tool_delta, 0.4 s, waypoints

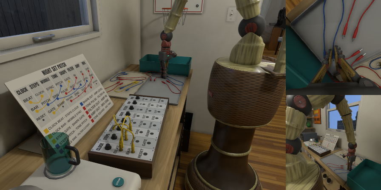R 153 455 1310, -1 100 0, -73 0 -68, 8. Base. Camera 1318, 0 42 91, 100 0 0

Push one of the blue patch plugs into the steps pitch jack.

R501501415500500499492 B500500500
